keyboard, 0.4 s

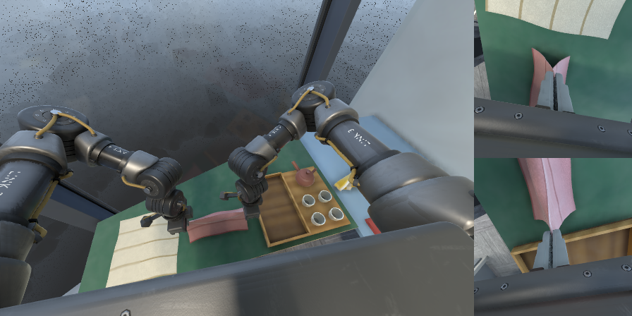R 41 619 215, -1 100 0, -19 0 98, 2. L -193 619 170, 0 100 0, -19 0 98, 3. Base. Camera 732, 0 79 61, 100 0 0

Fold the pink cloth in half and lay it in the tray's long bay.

R> d9 r35 w13 e14 x2 L> d6 r35 w69 e14
